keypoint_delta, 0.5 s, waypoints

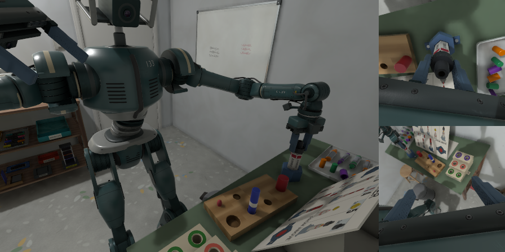R -222 46 338, 74 68 -4, -17 13 -98, 110. L 406 364 599, 0 100 -1, 98 1 22, 40. Base. Camera 496, 1 43 90, 100 -2 0

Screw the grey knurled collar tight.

R500500500 L500500500484500454514501547 B500500500
